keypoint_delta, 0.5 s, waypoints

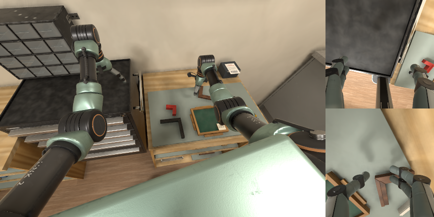R 229 667 582, 1 100 3, 38 -4 93, 41, tips 0 -30 146, 12 28 147, -12 28 147. L -267 473 456, 0 100 0, 95 0 31, 126, tips 0 75 145, 12 -74 147, -12 -74 147. Base. Camera 1556, 0 84 55, 100 0 0

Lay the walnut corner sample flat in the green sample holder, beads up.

R568503474506499493493499507t500500500i500500500m500500500 L499501501501500500501500500 B500500500
